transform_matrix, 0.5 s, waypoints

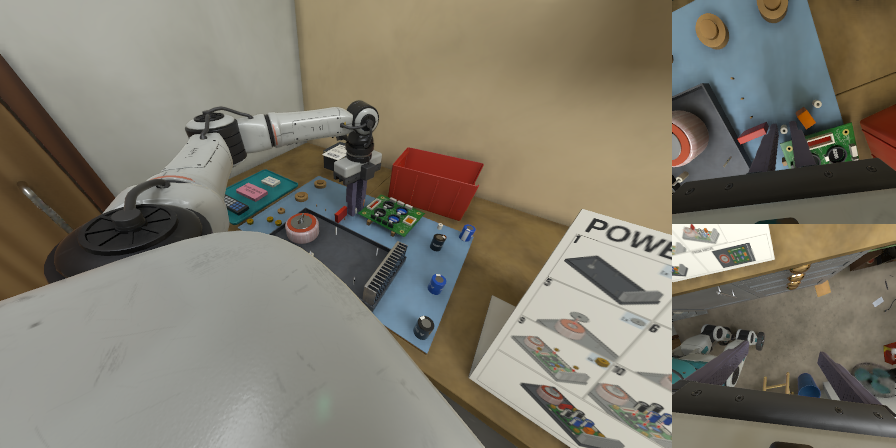R 275 -416 216, 0 0 -100, 0 -100 0, 128. L 449 487 22, 0 0 -100, 99 13 0, 22. Base. Head 58 42. Camera 115 71 440, 40 63 -67, 84 -54 0
right matrix: 1.000 0.001 0.000 0.275 0.001 -1.000 0.000 -0.416 0.000 0.000 -1.000 0.216; gripper: 0.128
left matrix: -0.131 0.991 0.000 0.449 0.991 0.131 -0.002 0.487 -0.002 0.000 -1.000 0.022; gripper: 0.022
base: 0.000 0.000 0.000
head: 1.004 0.733

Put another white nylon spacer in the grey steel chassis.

left matrix: -0.133 0.991 0.006 0.449 0.991 0.133 0.004 0.487 0.003 0.007 -1.000 0.022; gripper: 0.000
head: 1.002 0.733
